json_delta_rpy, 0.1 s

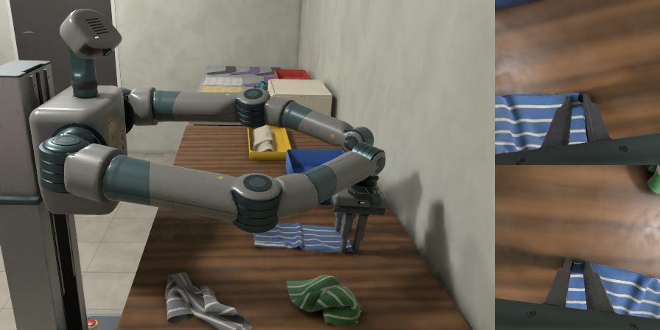R 753 -134 14, -5 6 -100, -100 2 5, 23. L 759 -24 14, -6 -5 -100, 100 -2 -6, 21. Base. Camera 449 -1204 676, 2 93 -37, 100 -2 2

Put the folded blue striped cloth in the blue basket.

{"right": {"grip": 0.16}, "left": {"grip": 0.15}}
